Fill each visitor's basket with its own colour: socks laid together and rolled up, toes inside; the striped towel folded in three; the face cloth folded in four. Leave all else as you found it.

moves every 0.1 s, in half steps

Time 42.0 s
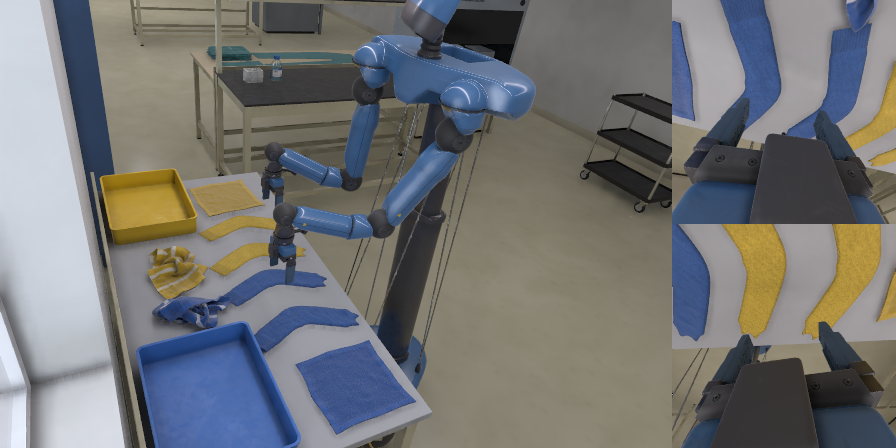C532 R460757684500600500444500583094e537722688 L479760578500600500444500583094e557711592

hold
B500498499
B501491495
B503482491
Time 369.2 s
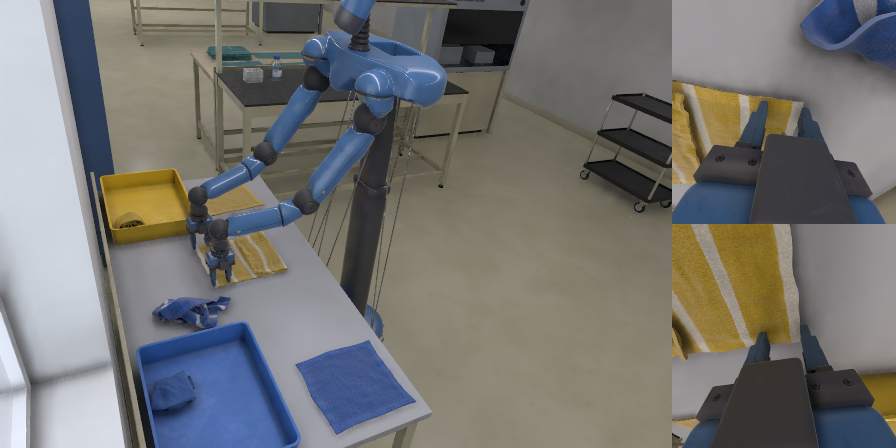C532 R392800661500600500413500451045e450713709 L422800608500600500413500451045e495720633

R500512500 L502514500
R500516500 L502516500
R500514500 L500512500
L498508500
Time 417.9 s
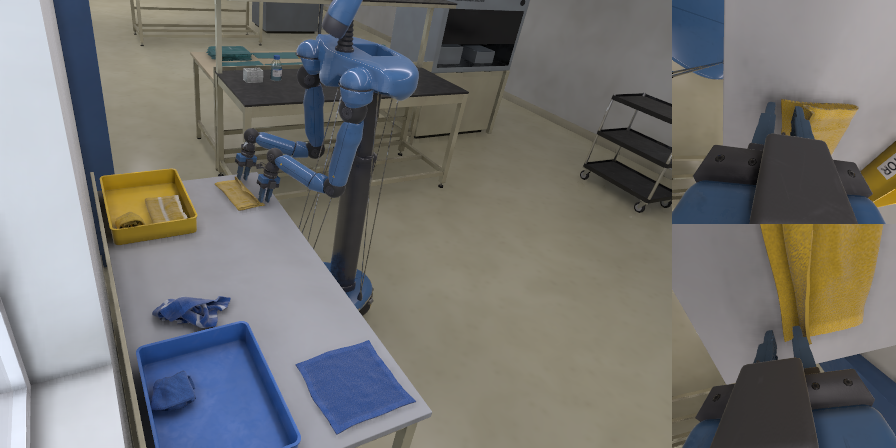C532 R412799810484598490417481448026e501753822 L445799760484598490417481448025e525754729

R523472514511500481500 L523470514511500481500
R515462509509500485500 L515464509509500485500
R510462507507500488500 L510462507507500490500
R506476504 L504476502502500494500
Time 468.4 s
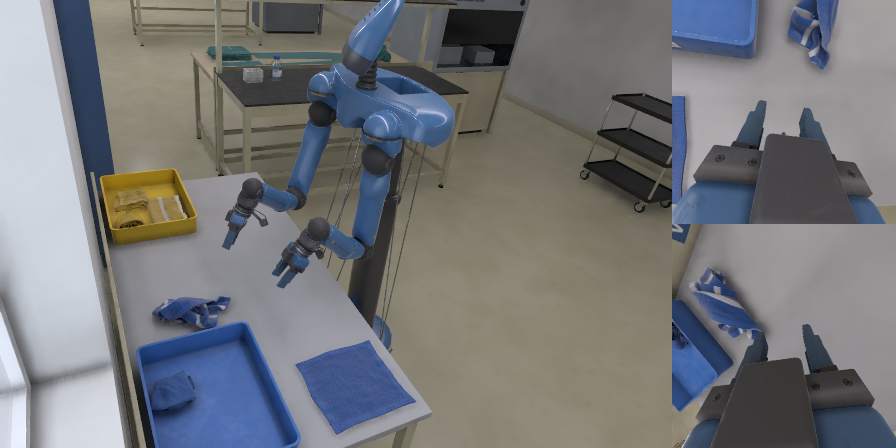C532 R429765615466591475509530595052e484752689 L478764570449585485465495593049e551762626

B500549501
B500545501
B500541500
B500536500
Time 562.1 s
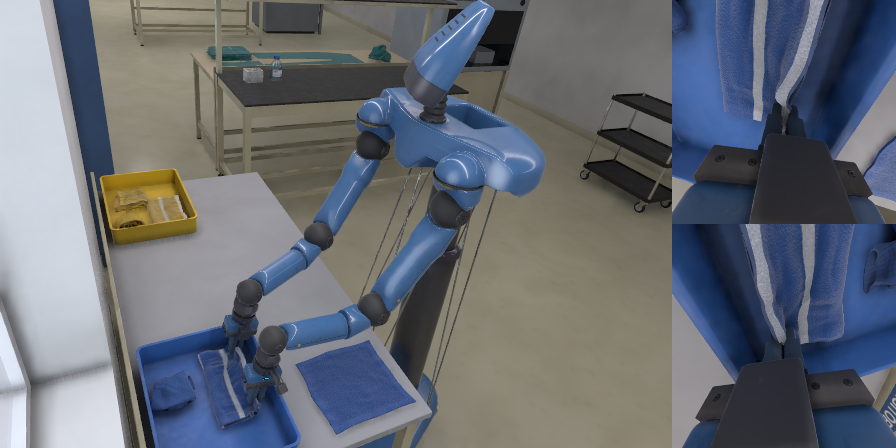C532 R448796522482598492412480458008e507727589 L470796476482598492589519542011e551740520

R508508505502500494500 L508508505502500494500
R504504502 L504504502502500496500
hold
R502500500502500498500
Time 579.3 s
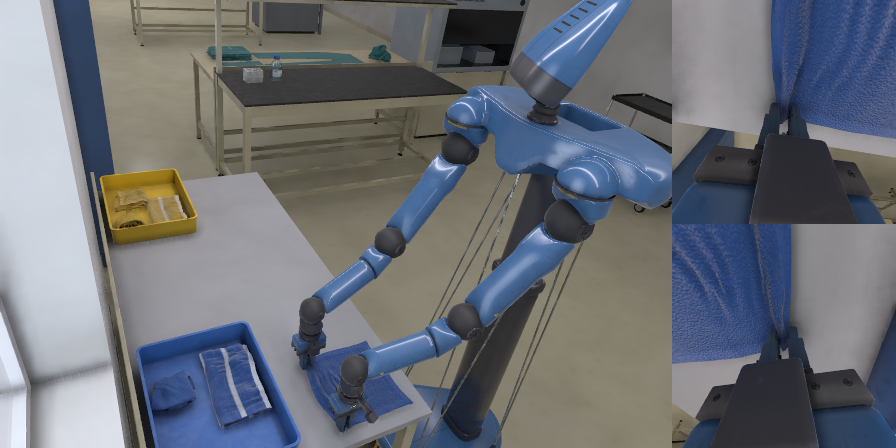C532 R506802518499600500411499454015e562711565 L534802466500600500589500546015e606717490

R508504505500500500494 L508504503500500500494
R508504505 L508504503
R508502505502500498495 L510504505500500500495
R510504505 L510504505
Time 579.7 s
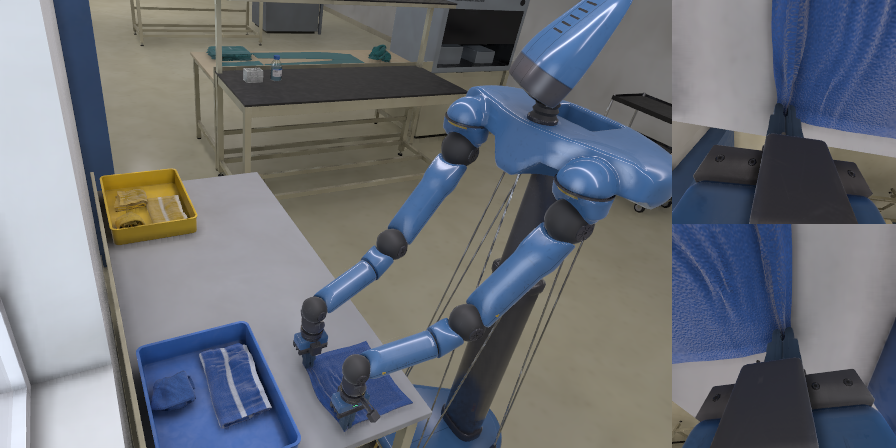C532 R507802519500600500411500454005e564713566 L535802467499600500589501546004e608719490

R510504505 L510504503500500498500
R508504505500498500500 L510504503
R506504504 L508504503
hold
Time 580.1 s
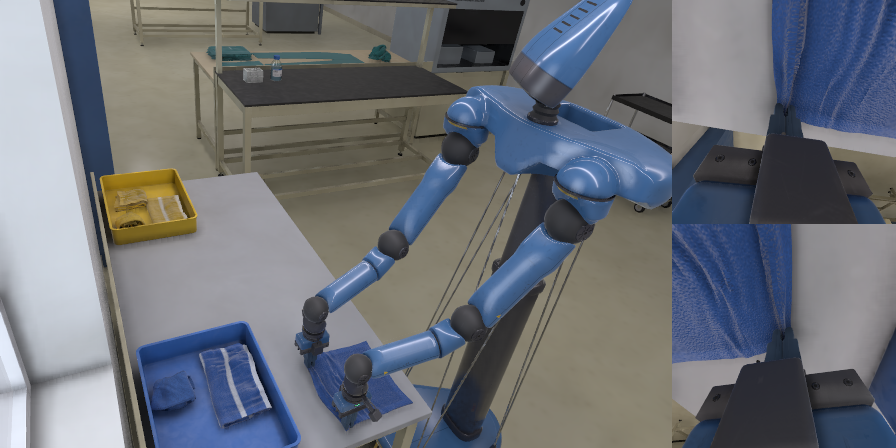C532 R508802520499600500411500453005e566714567 L537802467499600500589500546004e609720491

R504504502 L504504502
hold
hold
R504492502500500502500 L504494500498500502500
R504480502498500504500 L504482502498500504500
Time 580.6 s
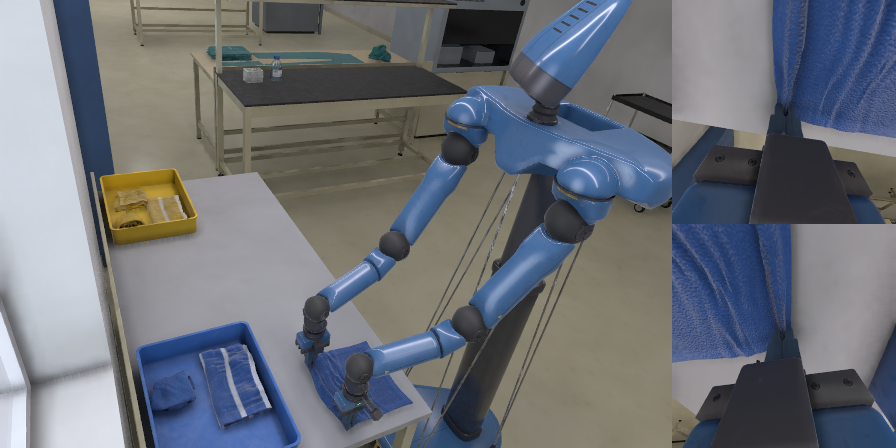C532 R508801520498600500411498454005e567715568 L537802467499600499589501546004e611721491

R508468503496500506500 L506466504498500506500
R512456505495500510500 L512456505495500510500
R517454509495500512500 L518454507493500512500
R523458512495500512500 L523458512493500512500
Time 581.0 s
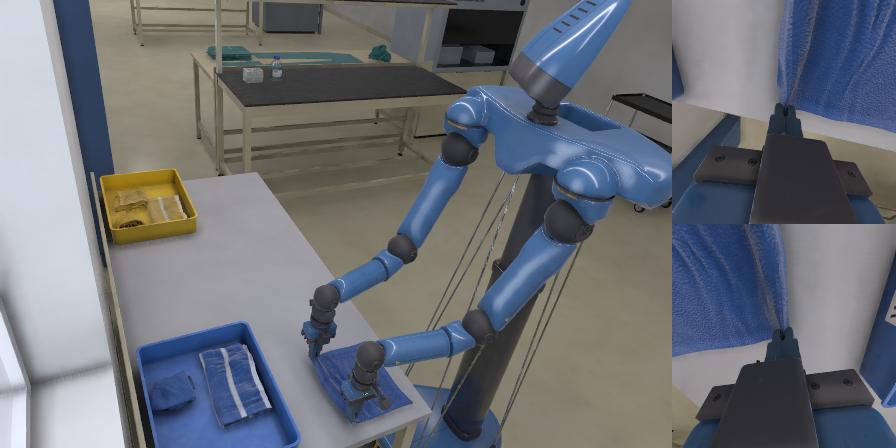C532 R511793521492600496412492454005e575723574 L539794468492600496588508546004e619726495

R527464514493500514500 L527464514493500512500
R529468516493500514500 L531468516493500514500
R533474518493500514500 L533474518493500516500
R537478519493500516500 L537480519493500516500
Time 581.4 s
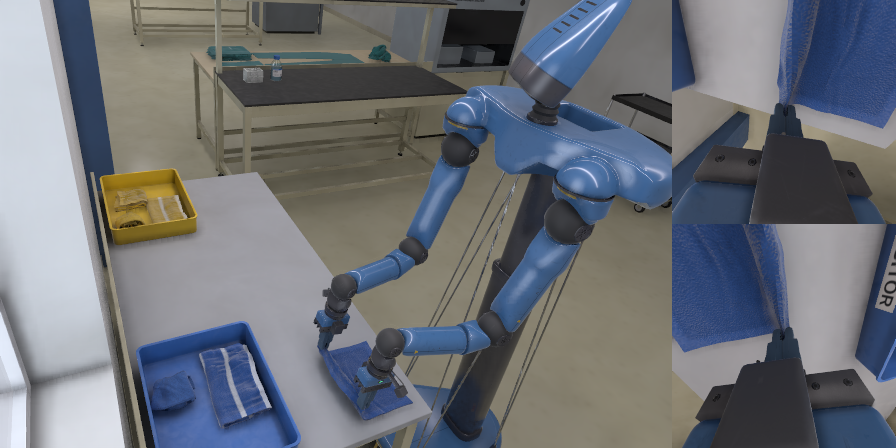C532 R518786525481598491413479455004e587729583 L547786472481598491587521545004e633731499

R541486521493500518500 L541486519493500516500
R541492521491500515500 L541492521491500515500
R541496521491500513500 L541496521491500513500
R541498521493500514500 L539496521493500514500
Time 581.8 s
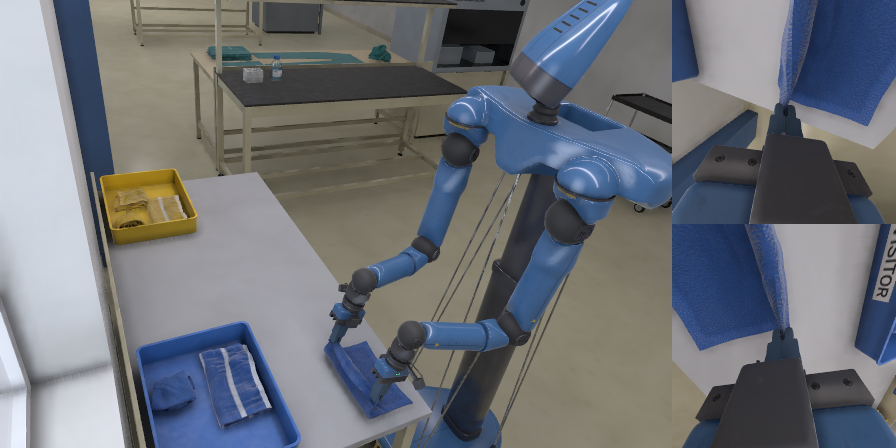C532 R526784529472595485416468456004e600733593 L555784476472595485584532544004e649734504

R539502521495500514500 L539500521495500514500
R539506521495500512500 L541506521495500512500
R539514519495500510500 L539516519495500510500
R539522519495500508500 L537522519495500508500
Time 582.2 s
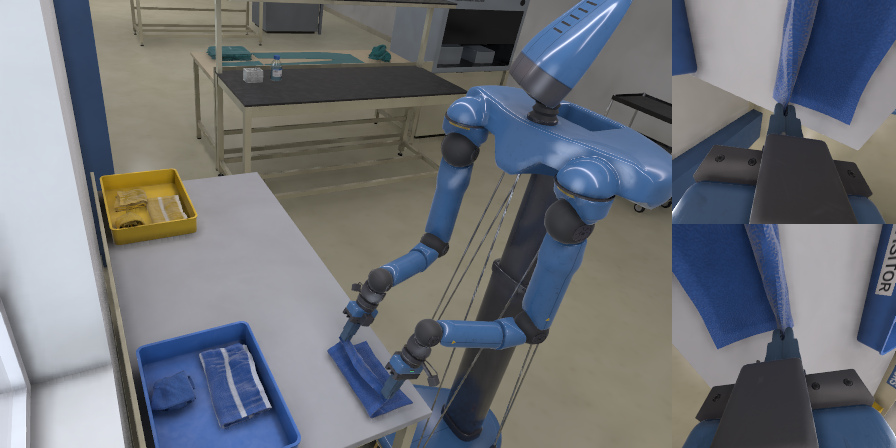C532 R536786534463591482419459458004e610735603 L564786481463591481581542542004e663734508

R537526519495500508500 L537524519495500508500
R535526519495500508500 L537526519495500508500
R533526518495500510500 L535528519495500510500
R533528518495498510500 L533530516495500510500
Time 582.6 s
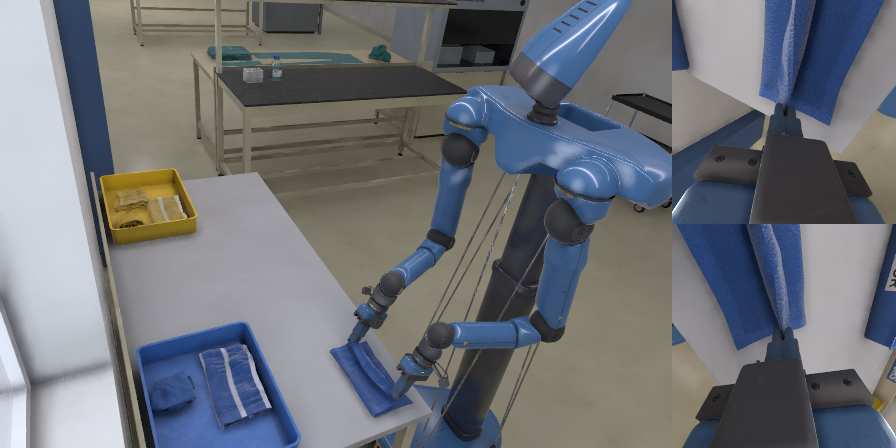C532 R543792538457588478422452459004e617734612 L572792486457588478578548541004e675733509

R533532516495498508500 L531530516495500508500
R529532516495500508500 L527530514497500508500
R523524512496500506500 L521526512498500506500
R517518509498500504500 L516518507498500504500
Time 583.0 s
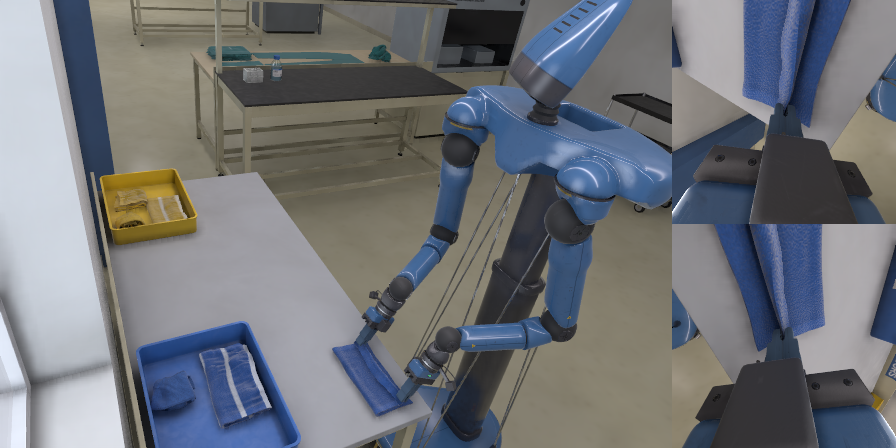C532 R549798541453585476425447460004e621732619 L577798488453585476575553540004e682731508

L508508505
hold
R500500500
hold
R500500500 L500500498
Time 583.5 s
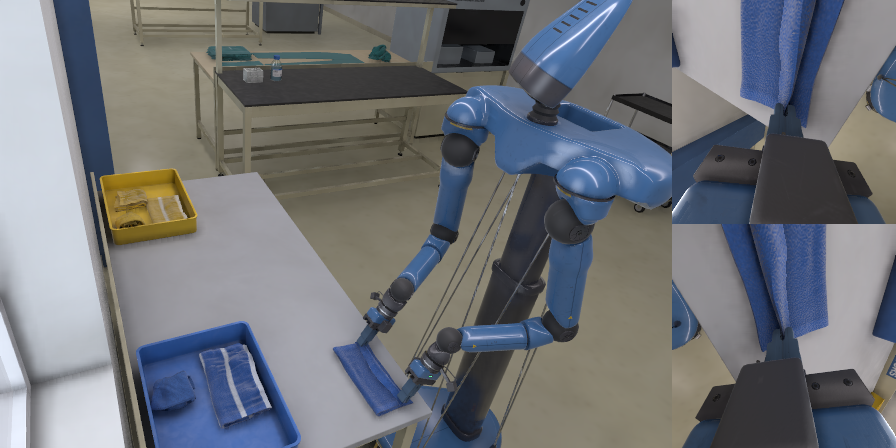C532 R550799541453585476425447461004e621732620 L578799489453585476575553539004e683731508

R494500498500500498500 L498500496500500498500
R486500497502500496510 L496500494502500496510
R488498497504500494503 L498500496504500494503
R494498500505500492509 L500500498505500492509
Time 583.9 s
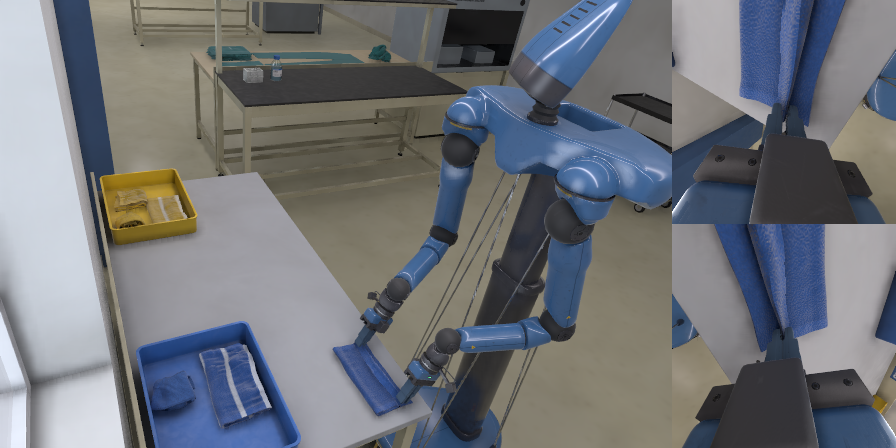C532 R548799541456587478423451459004e620733618 L578799488456587478577549541014e682731509

R498498500505500492500 L502500498503500490500
R502500500505500492510 L502498500503500492506
R504500502505500492500 L502498502505500492500
R504500502505500490506 L504500502505500490504
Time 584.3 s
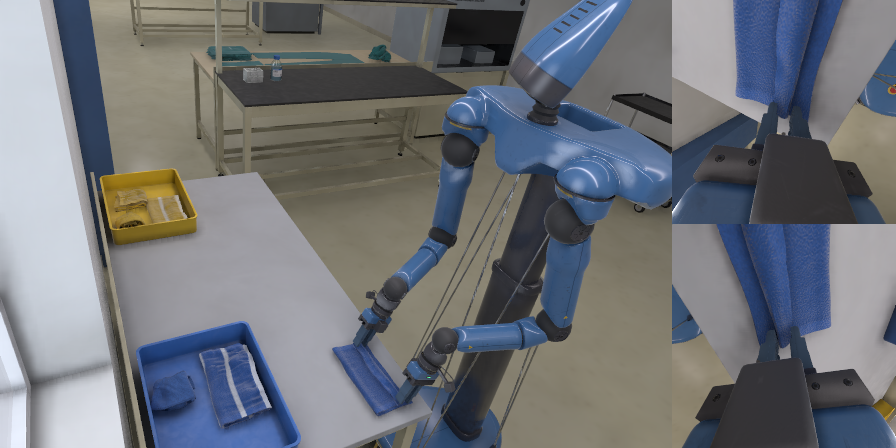C532 R548799541462590481420457458025e619733615 L578799488462590481580543542024e679732509

R508500505507500486500 L508502505507500486500
R512502507509500483503 L512502507509500481503
R517502509510500479500 L516502507512500479500
R521502510510500479500 L519502509512500479500
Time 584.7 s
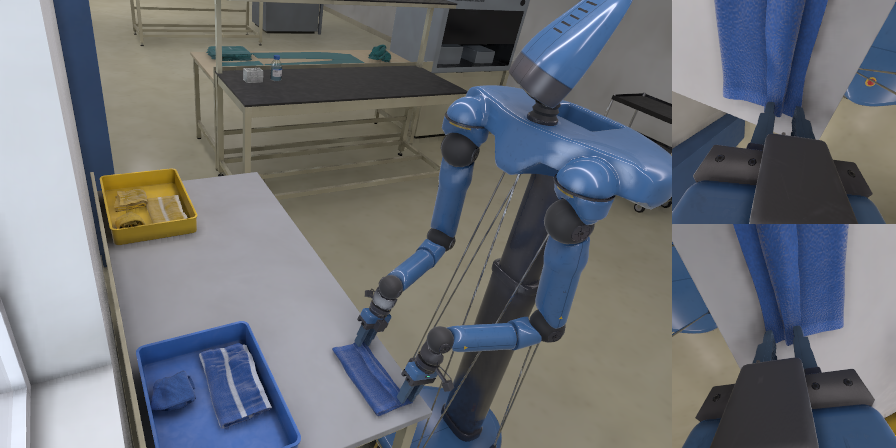C532 R551799543475596487415471455028e617734612 L581799489475596487585528545027e675733509

R525502512511500481500 L525502514509500481500
R529502514511500481500 L529500516509500481500
R531502516512502479500 L531502516510500479500
R529498516509502481505 L529498514511500481505
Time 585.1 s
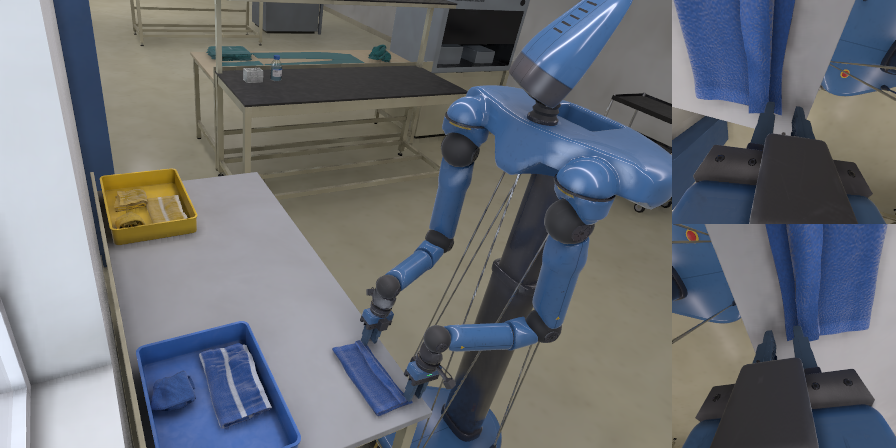C532 R557800546489599495412488454028e615734610 L587800493490599495588512546027e672733509

R523482512507500484500 L523482512509500485500
R515462509505500490507 L517462509505500490507
R510454505502500494500 L512454505502500494500
R508456505502500496500 L506458502
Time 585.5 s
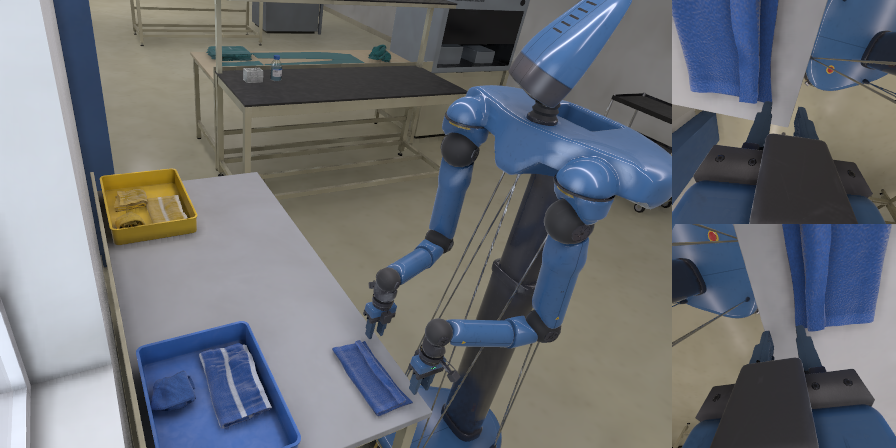C532 R560793547496600498411495454035e615734610 L590793494496600498589505546034e672733509

R504474502 L502474500500500498500
R500492500
L500498500
hold
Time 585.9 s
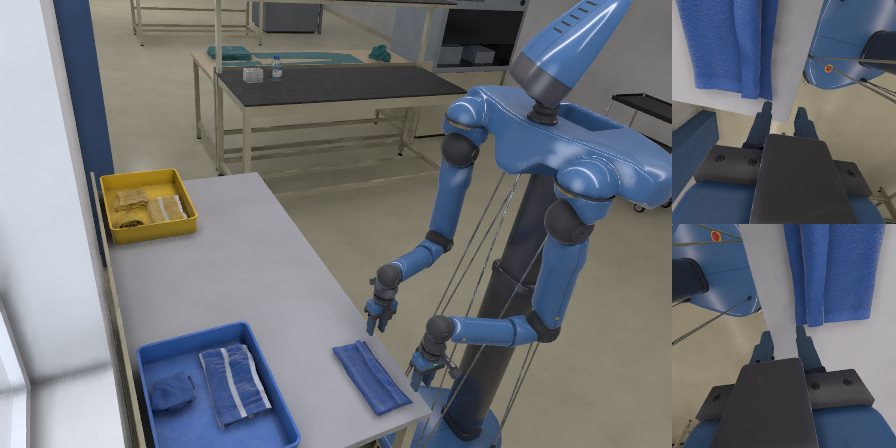C532 R561790548496600498411496454035e615734609 L591790495497600498589504546034e672733509

hold
hold
L500500500
R500500498500500498507 L496500500500500500507
R495500484502500496500 L484500501502500496500
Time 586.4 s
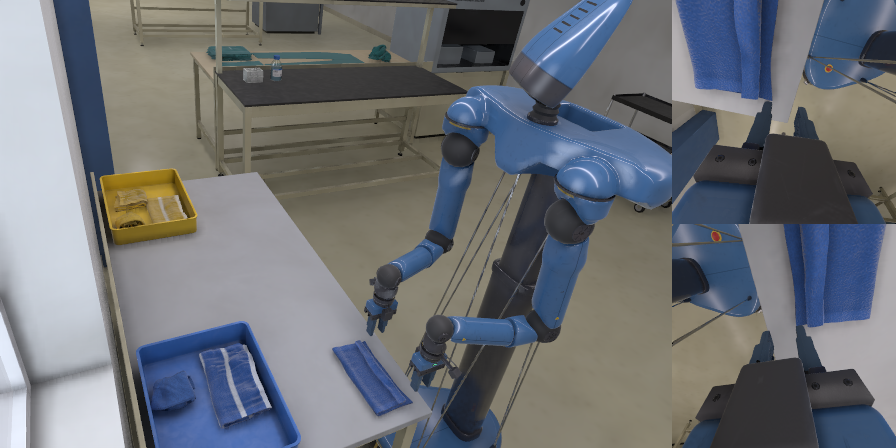C532 R561790548497600498411497454035e615734609 L590790495497600498589504546034e671733509

R488500469505502492521 L468500502505502492521
R479502456507504488500 L452504501507504486500
R473506452507504484509 L444506498507504484507
R469510460505504486500 L448510492507504486500
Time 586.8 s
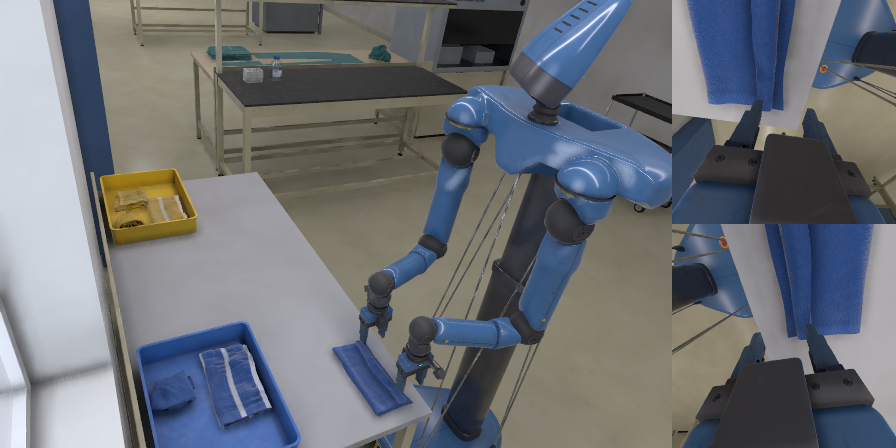C532 R557790539505600503410506456060e606734598 L581790495505600503589494544059e657735506

R468514474505502492500 L461514489505502492500
R475522484502500496500 L471522490
R483528491 L481528491500500500500
R492530497 L492530495
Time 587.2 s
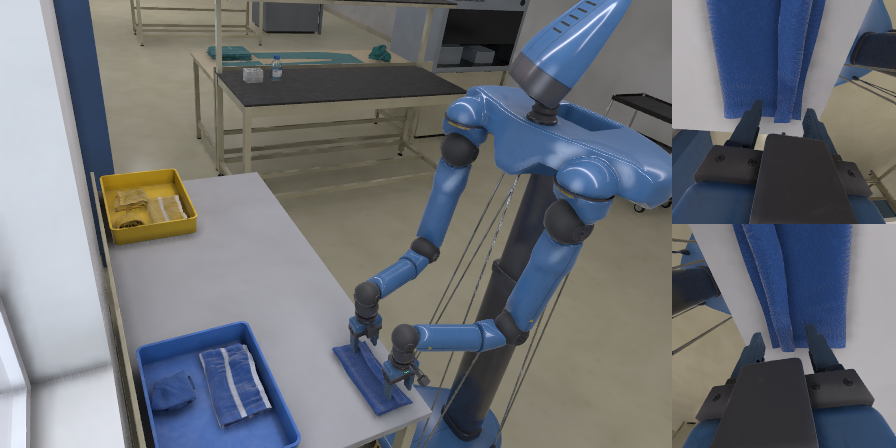C532 R551794535510599505410511457060e599733591 L574795492509599505590490543059e647734504

R498528500 L500528500
R504518502 L506518502
R510508505 L510508505
R519502509 L519502509
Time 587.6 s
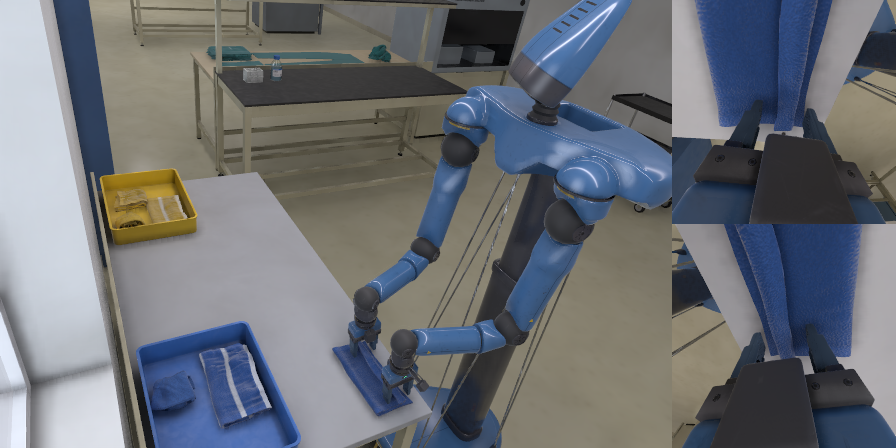C532 R552800535509599505410511457060e599733592 L575800492509599505590490543059e648734505

R527500514 L527500514
R533500516 L531500516
R533498514 L533500516
R531500514 L531500514
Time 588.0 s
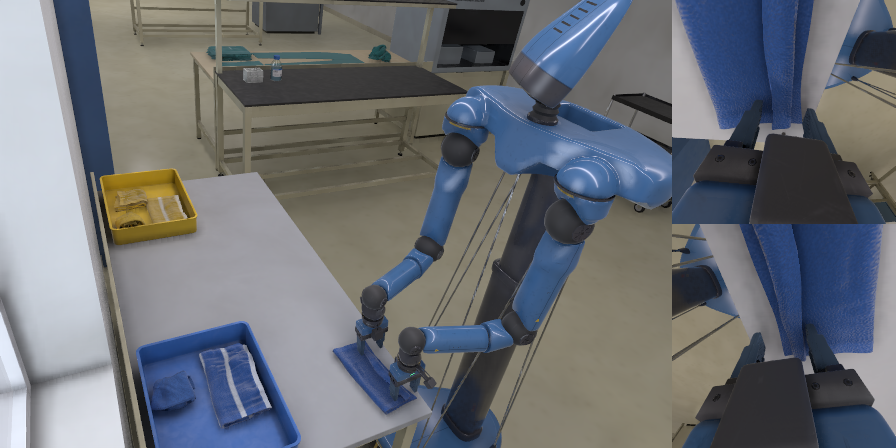C532 R558800538509599505410510457060e604734596 L581800496509599505590490543059e655734506

R529500514 L529500512
R527500512 L529500512
R529500514 L527498514
R525498512 L525498514
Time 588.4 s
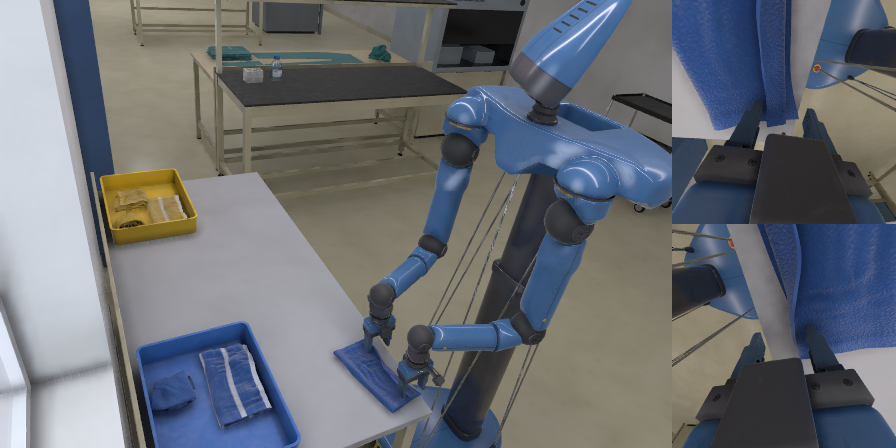C532 R564800541509599505410510457060e608734601 L587800499509599505590490543059e661734507

R521492510498500502497 L521494510500500502497
R512476505495500508500 L514476505497500508500
R506462502495500512496 L504460502493500512500
R502456500495500512500 L500456500493500512500
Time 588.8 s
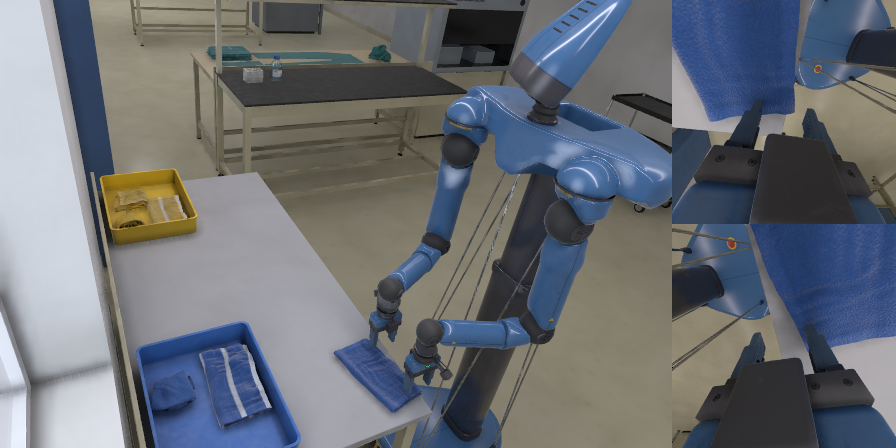C532 R567795543504600502410504457060e612734606 L590795500504600502590496543059e668734507

R500462500495500510500 L500462500495500508500
R498478500 L500478500
hold
L498500498500500500500
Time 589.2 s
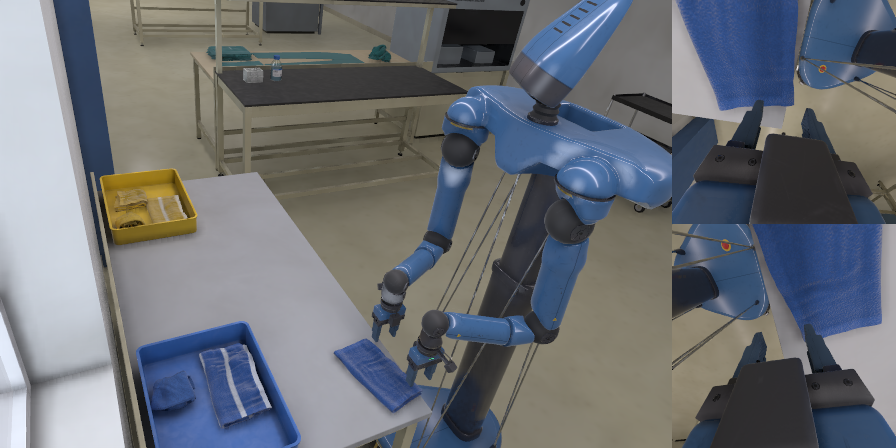C532 R567790543500600500410500457056e613734608 L590790500500600500590500543056e670734508

hold
L500500500
hold
hold
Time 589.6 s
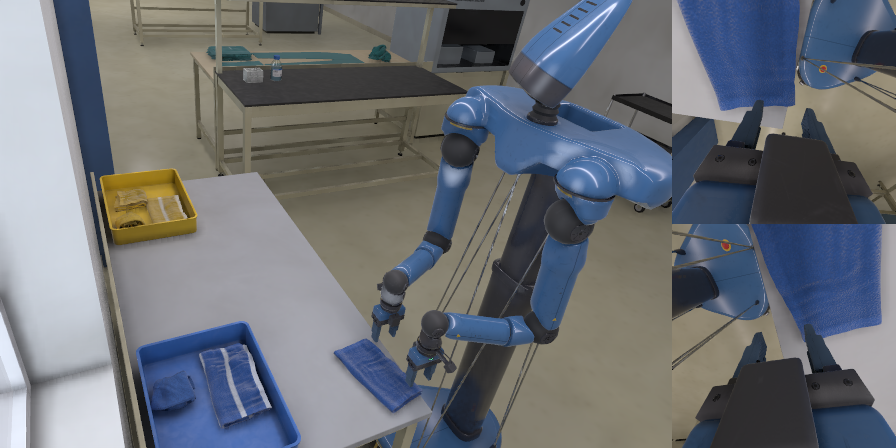C532 R567790542500600500410500457056e613734608 L590790500500600500590500544056e670734508

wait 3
L502500500
hold
hold
L500500500
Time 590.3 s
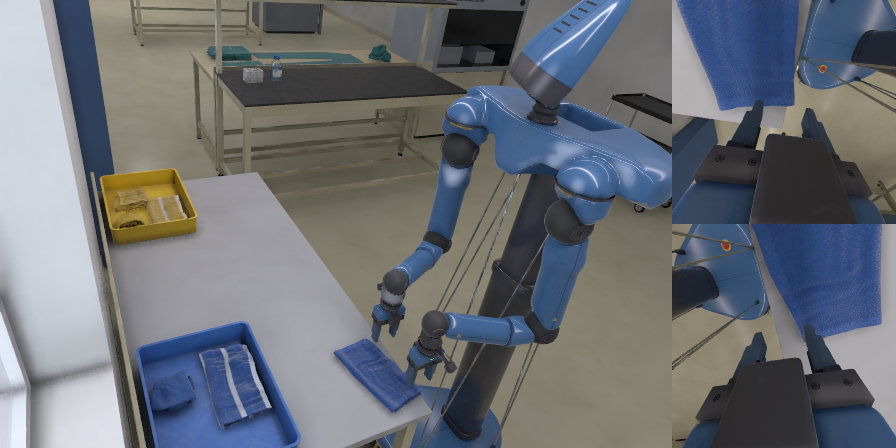C532 R567790542500600500410500457056e613734608 L591790500500600500590500543056e670734508

hold
L500500498
L502500496 B500498500
L502500494 B500497500
L504498494 B500496500
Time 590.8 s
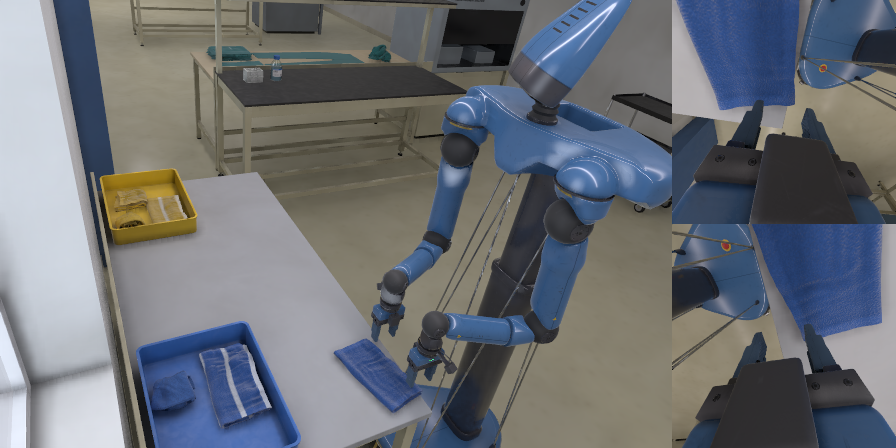C532 R567790543500600500410500457056e613734609 L591790500500600500590500543056e670733508

L505498492 B500495500
L507500490 B501493500
L507500488 B501492500
L507500486 B501492500
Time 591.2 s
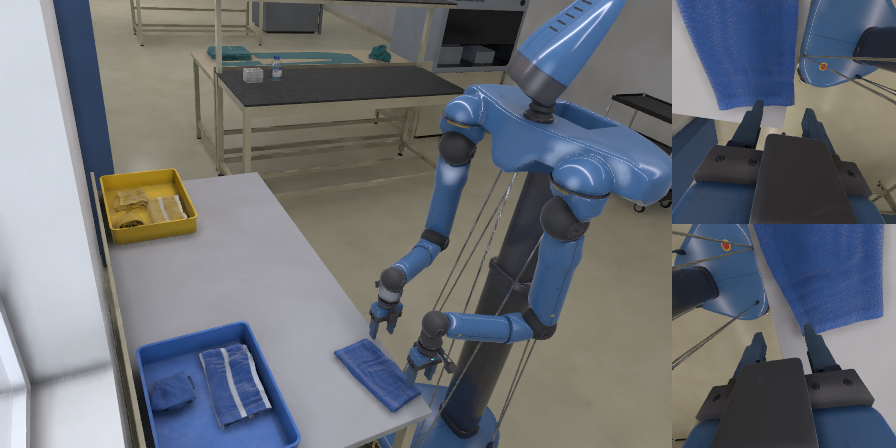C532 R565790546500600500410500457056e611734611 L591790500500600500590500543056e670733511

L507500484 B500491500
L509498481 B500490500
L511498481 B500489500
L513500481 B501488500
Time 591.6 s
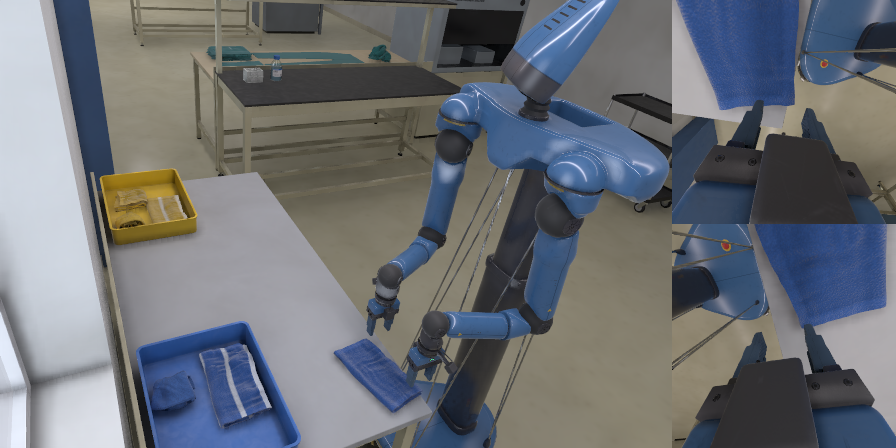C532 R563790550500600500410500457056e609734615 L591790500500600500590500543056e669733517

L514500479 B501487500
L512500475500500500500 B501486500
L512500475 B501486500
L514500475 B501486500
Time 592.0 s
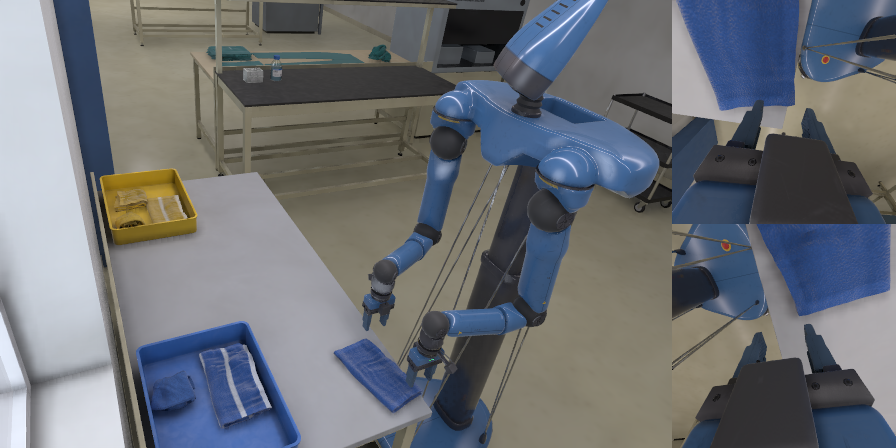C532 R560790555500600500410500457056e606734620 L590790500500600501590500543056e667733524

L516500473 B501485500
L516500471 B501484499
L516498473 B501484499
L514498473 B501484500
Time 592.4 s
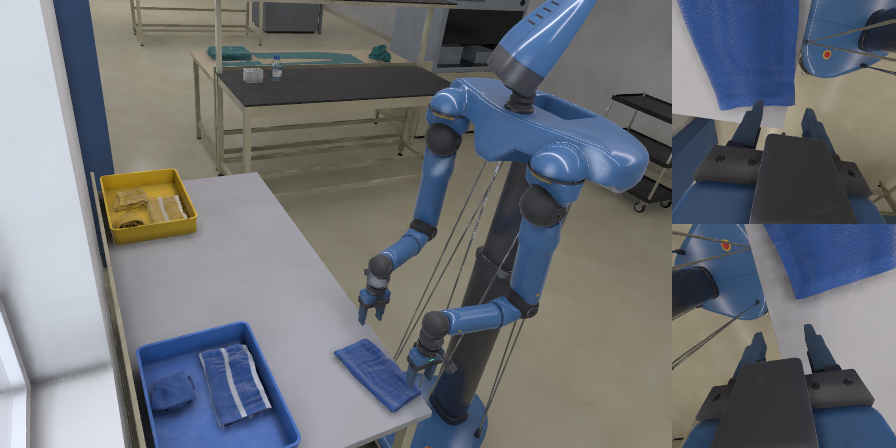C532 R557790561500600500410500457056e603734626 L590790500500600501590500543056e664733532

L516500471 B501483500
L516500471 B501483500
L516500471 B501483500
L516500471 B501483500
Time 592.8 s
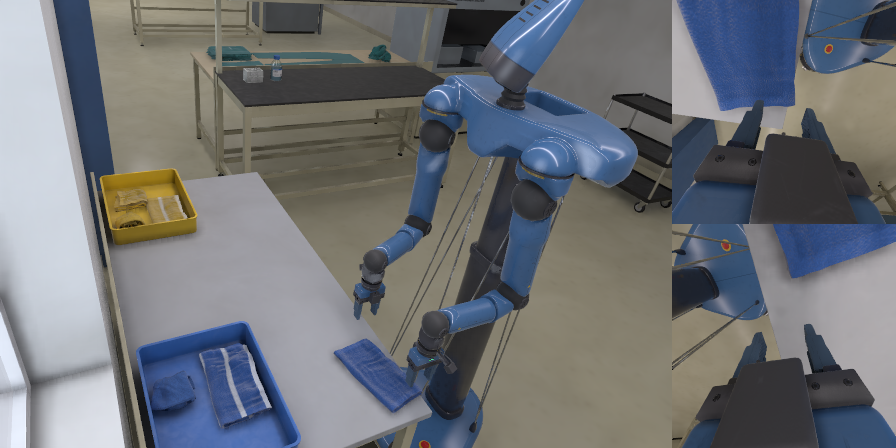C532 R554790567500600500410500457056e599734633 L590790500500600501590500543056e659733540

L516500471 B500483500
L516498471 B500484500
L516498471 B501484500
L516500471 B502484500
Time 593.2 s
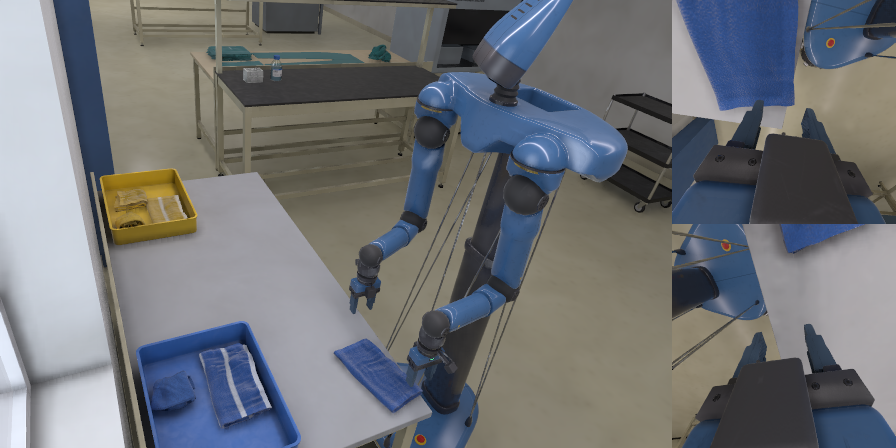C532 R550790574500600500410500457056e596734639 L591790500500600500590500543056e654733548

L516500473 B501484500
L514500475 B501485500
L514500475 B501486500
L514500475 B501486500
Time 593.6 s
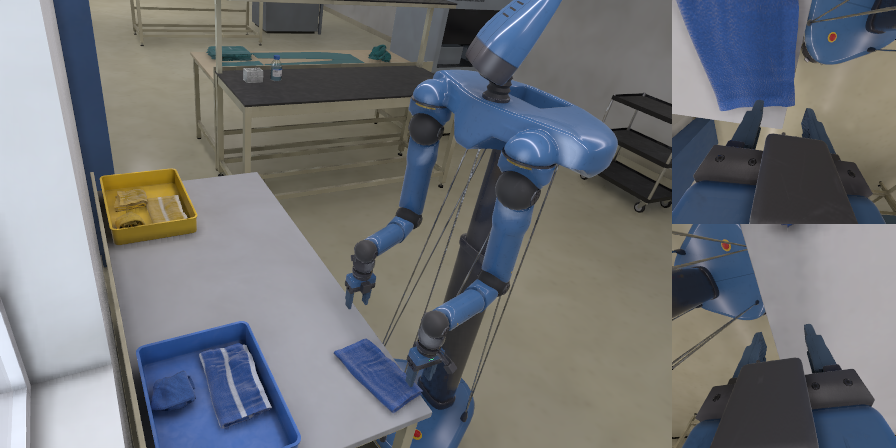C532 R546790580500600500410500457056e593734645 L590790500500600500590500543056e648733555

L514500477 B500487500
L512500479 B500488500
L511498481 B501489500
L511498481 B501489499
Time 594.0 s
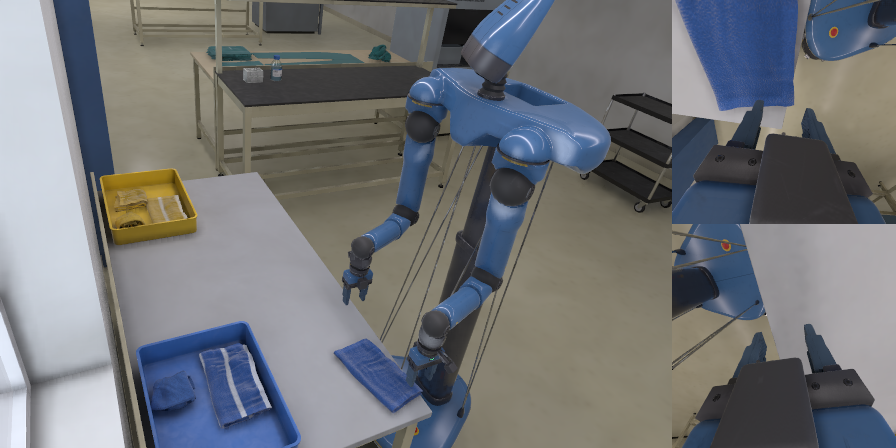C532 R544790585500600500410500457056e590734650 L591790500500600500590500543056e644733559

L509500483 B501490500
L507500484 B500491500
L507500486 B500492500
L507500488 B500493500
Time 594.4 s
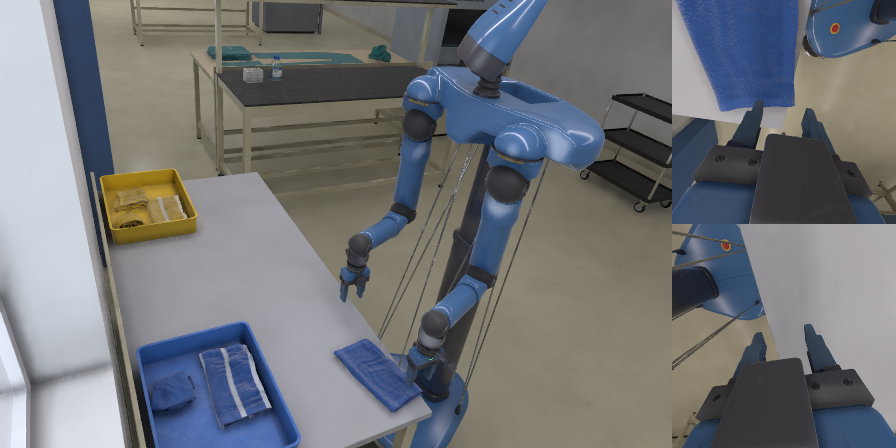C532 R542790588500600500410500457056e588734653 L590790500500600500590500543056e640733562

L507500490 B501495500
L505500492 B500496500
L502500494 B500497500
L502500496 B500498500
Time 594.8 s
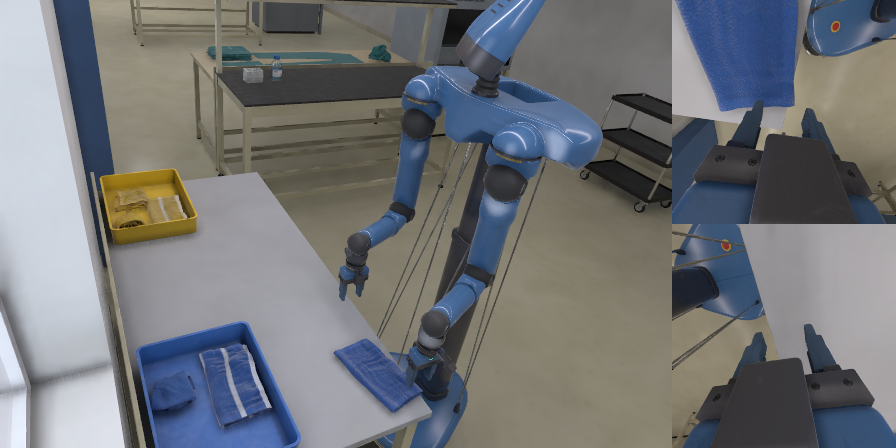C532 R541790590500600500410500457056e587734655 L590790500500600500590500543056e639734564

hold
hold
R496492504500500502500 L496498496500492500500
R487484507498500506497 L489496489500484500500
